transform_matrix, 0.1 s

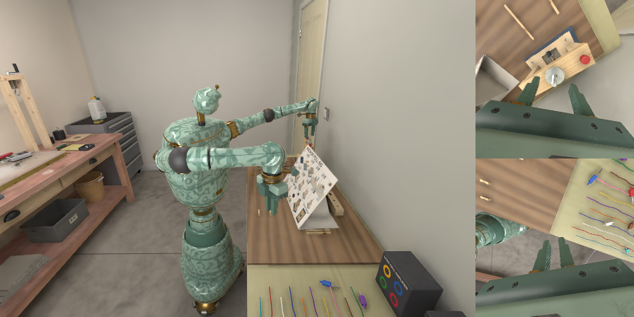R 586 -230 275, 0 0 -100, 91 -41 0, 17. L 447 658 262, 2 0 -100, 36 93 0, 58. Base. Camera 858 -812 765, -52 75 -41, 83 55 -5
right matrix: 0.411 0.912 -0.002 0.586 0.912 -0.411 0.000 -0.230 -0.001 -0.002 -1.000 0.275; gripper: 0.017
left matrix: -0.932 0.361 0.017 0.447 0.361 0.932 -0.004 0.658 -0.017 0.003 -1.000 0.262; gripper: 0.058
base: 0.000 0.000 0.000

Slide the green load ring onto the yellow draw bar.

right matrix: 0.411 0.912 -0.003 0.586 0.912 -0.411 0.001 -0.231 -0.001 -0.003 -1.000 0.275
left matrix: -0.926 0.375 0.041 0.461 0.375 0.927 -0.011 0.641 -0.042 0.005 -0.999 0.269
